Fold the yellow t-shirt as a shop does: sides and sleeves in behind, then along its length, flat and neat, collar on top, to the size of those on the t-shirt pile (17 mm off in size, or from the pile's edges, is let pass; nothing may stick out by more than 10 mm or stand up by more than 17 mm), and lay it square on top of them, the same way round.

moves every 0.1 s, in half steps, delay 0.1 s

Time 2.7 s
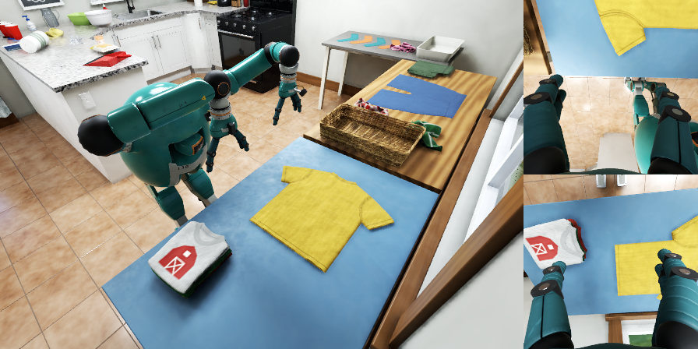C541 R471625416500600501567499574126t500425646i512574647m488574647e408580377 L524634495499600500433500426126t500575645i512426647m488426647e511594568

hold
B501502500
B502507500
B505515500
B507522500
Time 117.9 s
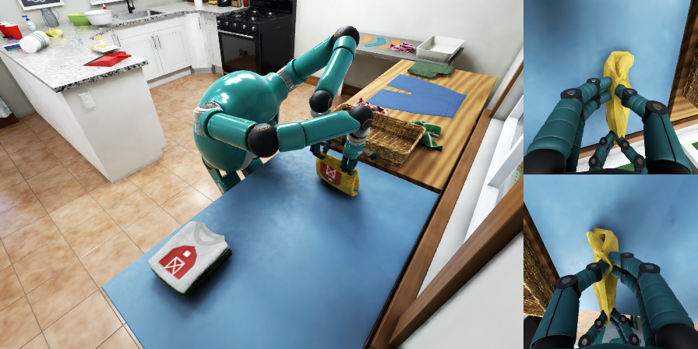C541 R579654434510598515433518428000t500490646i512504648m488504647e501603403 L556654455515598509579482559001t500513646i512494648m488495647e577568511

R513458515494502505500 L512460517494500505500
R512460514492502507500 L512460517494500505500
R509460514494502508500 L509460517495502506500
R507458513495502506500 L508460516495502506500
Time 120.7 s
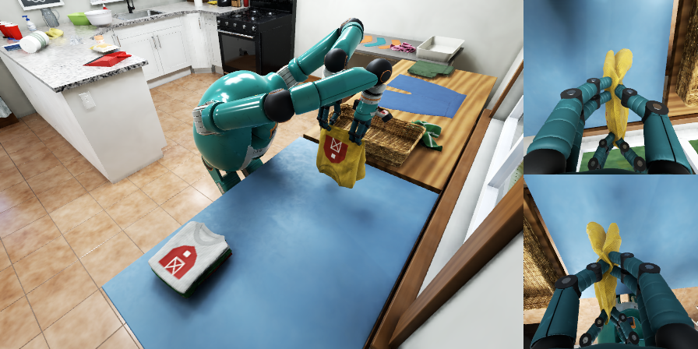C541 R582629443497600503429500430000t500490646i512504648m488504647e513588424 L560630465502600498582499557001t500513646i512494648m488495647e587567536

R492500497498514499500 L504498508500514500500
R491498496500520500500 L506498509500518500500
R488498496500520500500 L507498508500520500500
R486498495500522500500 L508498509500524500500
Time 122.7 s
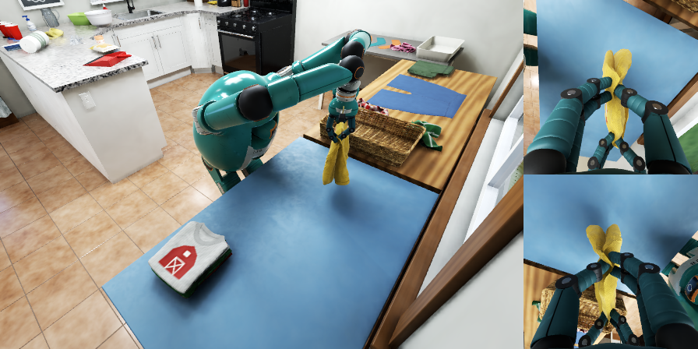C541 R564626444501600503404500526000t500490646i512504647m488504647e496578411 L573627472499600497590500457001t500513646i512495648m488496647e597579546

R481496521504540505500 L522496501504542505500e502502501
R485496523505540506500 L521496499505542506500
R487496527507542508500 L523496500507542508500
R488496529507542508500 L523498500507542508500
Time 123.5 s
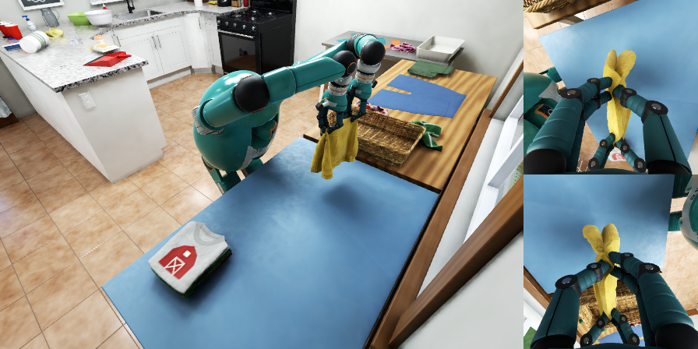C541 R557625455496599511437489577000t500491646i512504647m488504647e494573413 L582625472490599508549512413000t500512646i512495648m488495647e599582541

R498496536509540504500 L518496496509542504500
R499496537510540503500e494484511 L516496495508540503500e490488477
R501498538510540503500 L514496495509540502500e482474481
R501496538509540502500 L511496499509538502500e479468481
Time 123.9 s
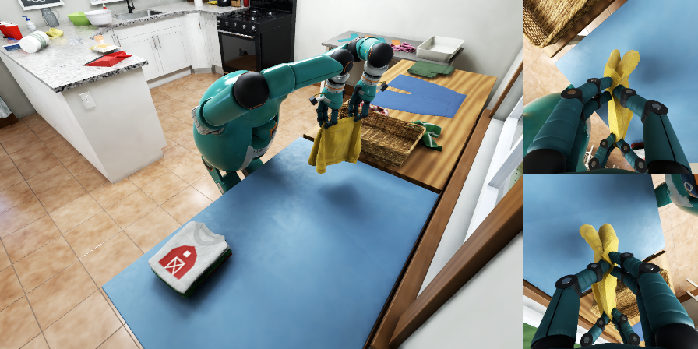C541 R557624463497598519463481591000t500491646i512504647m488504647e493571415 L586625472490598517520519404000t500511646i512495648m488495647e598583536

R504496538509538502500 L511496499509538502500e483478479
R506496538510536500500 L512496497509538502500e485482481
R508498539510536500500 L510498497510536500500e485484481
R509496537508536499500 L507496498508534499500e482480484
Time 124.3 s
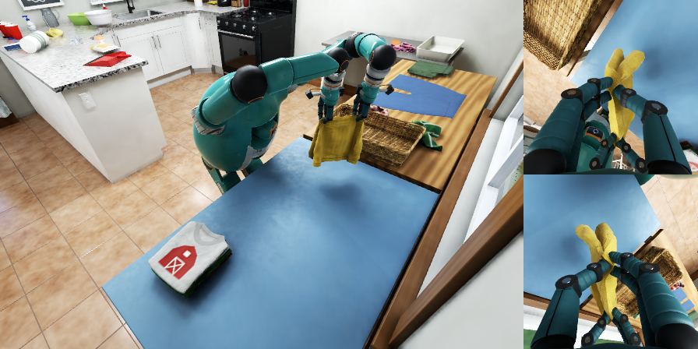C541 R558623473503596526493474596000t500491646i512504647m488504647e492567418 L589624471496596526489526404000t500511646i512495648m488495647e593577531

R509498537508534499500 L506498499508534499500e484482485
R510496536507532498500 L506496499507534498500
R512498534507532498500 L506496499507532498500
R513498533507530498500 L504498501507530498500
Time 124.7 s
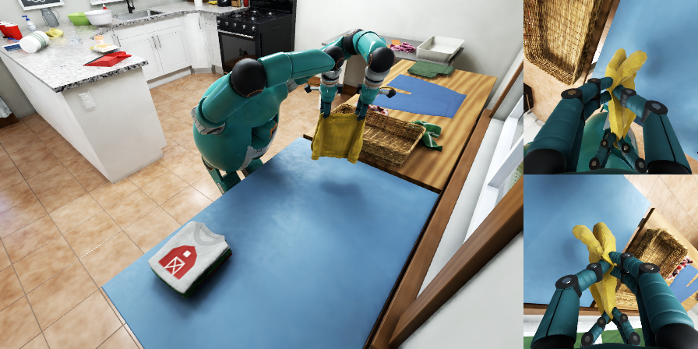C541 R560622480510595530515469594000t500491646i512504647m488504647e492565420 L590623471503595531468531410000t500511646i512495648m488495647e591574529

R514496531507528498500 L502498501507528498500e489488491
R512496530507526498500 L500498500507526498500e482478497
R511498529505526496500 L499496502507524498500
R512498524505524496500 L499496502504524498500
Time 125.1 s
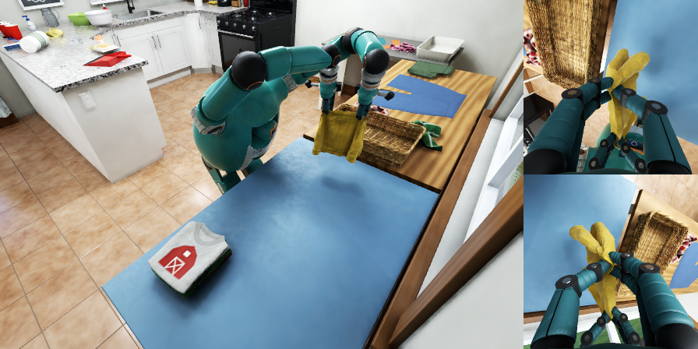C541 R563622487518593531534464587000t500491646i512504648m488504647e492562425 L591623472512593535451536421000t500511646i512496647m488495647e589572527

R511498521505522496500 L502498501504522498500
R511498519504520498500 L502498501504518498500
R509498517504516498500 L499500502502516497500
R506500512 L499500502501510498500
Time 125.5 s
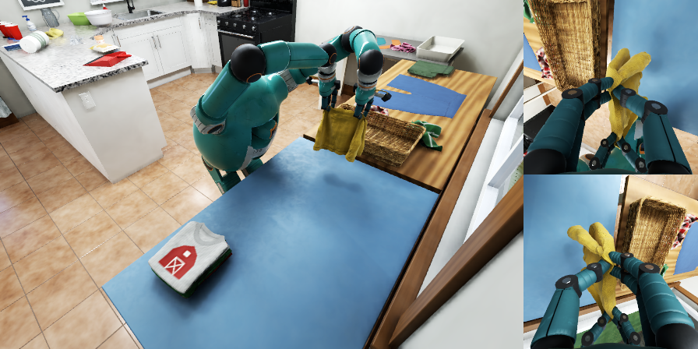C541 R565622491525592531547461579000t500491646i512504648m488504647e491558429 L591622472519592535439539431000t500511646i512496647m488495647e588571527

hold
hold
hold
hold
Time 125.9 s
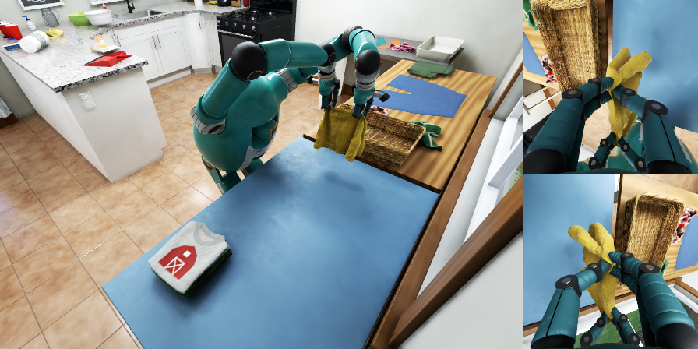C541 R566622493526591531549460577000t500491646i512504648m488504647e491558430 L591622472521591535437540434000t500511646i512496647m488495647e588571527

R500498500500502500500
hold
R500500500
hold
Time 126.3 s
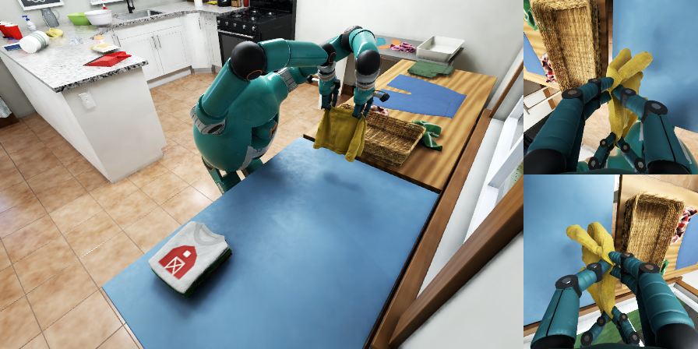C541 R566621493527591531550460577000t500491646i512504648m488504647e491558430 L591622472521591535437540434000t500511646i512496647m488495647e588571527

hold
hold
hold
hold
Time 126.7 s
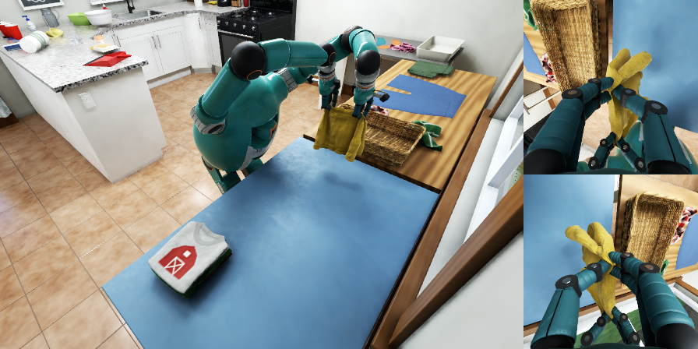C541 R566622493527591531550460577000t500491646i512504648m488504647e491558430 L591622472521591535437540434000t500511646i512496647m488495647e588571527

hold
hold
hold
hold
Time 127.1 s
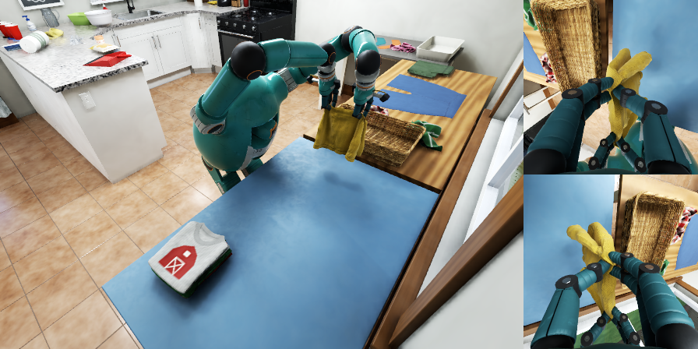C541 R566622493527591531550460577000t500491646i512504648m488504647e491558430 L591622472521591535437540434000t500511646i512496647m488495647e588571527

hold
B500499500
B499497500
B499495500
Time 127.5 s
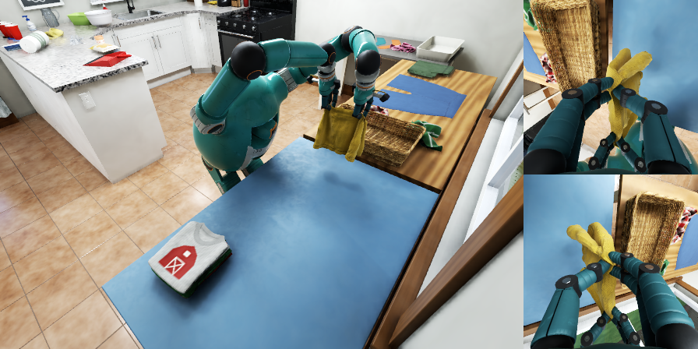C541 R566622493527591531550460577000t500491646i512504648m488504647e491558430 L591622472521591535437540434000t500511646i512496647m488495647e588571527

B499492500
B498490500
B497487500
B497485500
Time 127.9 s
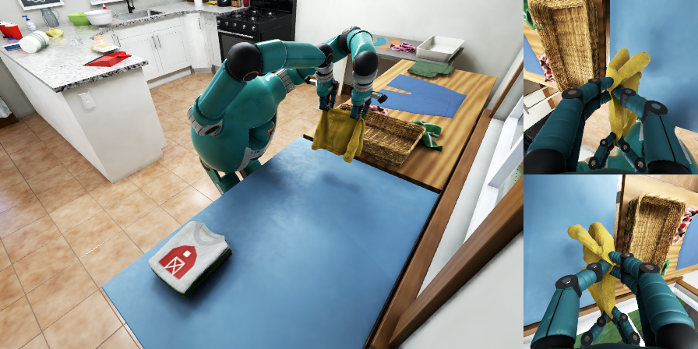C541 R563622490527591531550460577000t500491646i512504648m488504647e489558428 L588622470521591535437540434000t500511646i512496647m488495647e586571525

B497483500
B497481500
B496479500
B495476500
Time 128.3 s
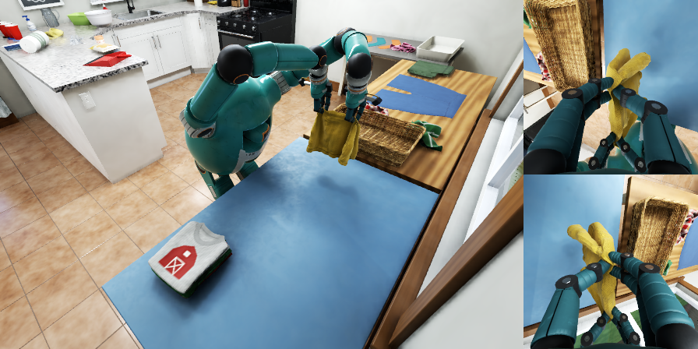C541 R557622486527591531550460577000t500491646i512504648m488504647e483558424 L582622465521591535437540434000t500511646i512496647m488495647e580571521

B495474500
B495473500
B495471500
B494469500
